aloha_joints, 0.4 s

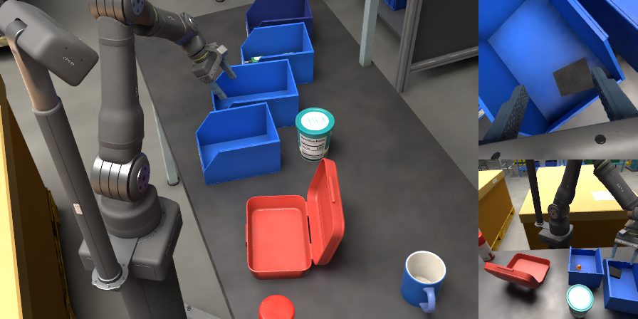R joints 7 26 103 -38 52 -63, 469 -163 130, 2 -50 -87, -99 13 -10, 77. Camera -905 -539 1311, 67 17 -73, 19 -98 -6
[0.117, 0.454, 1.803, -0.671, 0.916, -1.103, 0.70]

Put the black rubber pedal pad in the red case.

[0.136, 0.575, 1.813, -0.700, 0.811, -1.186, 0.70]
